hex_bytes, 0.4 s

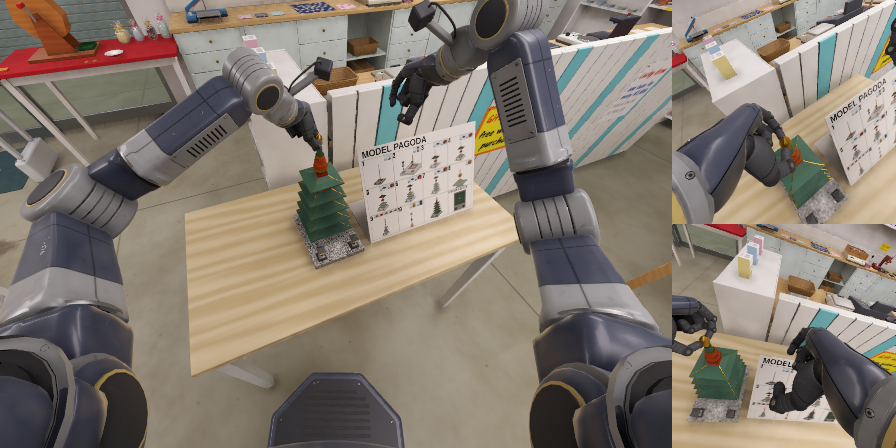R 128 275 516, -33 94 -4, -13 0 99, 30, tips 16 16 107, 16 79 107, 7 43 74, -10 40 66, -21 39 60. L -42 344 512, 39 92 4, 13 -1 -99, 5, tips 18 -32 107, 18 -59 109, 7 -45 62, -10 -43 56, -22 -42 51. Base. Camera 680, 0 79 61, 100 0 0

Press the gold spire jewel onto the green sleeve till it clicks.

800800800800800800AFB8008008008008008008008008008008008008008008007C77FA8727FE8097FFFFF800800800800800800800800800800800800800800800800800800
